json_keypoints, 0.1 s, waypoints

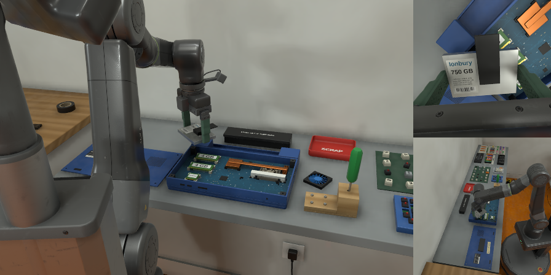R 505 -131 928, -1 -1 -100, -86 -51 1, 99. Base. Camera -486 -192 1438, 88 3 -47, 0 -100 -5
{"arm": {"points": [506.5, -130.3, 1048.3, 556.5, -100.5, 927.6, 454.3, -161.5, 928.9]}, "base": [0.0, 0.0, 0.000]}

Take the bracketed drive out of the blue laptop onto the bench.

{"arm": {"points": [568.1, -77.9, 1048.4, 619.9, -61.2, 928.3, 515.7, -93.2, 928.4]}, "base": [0.0, 0.1, 0.000]}
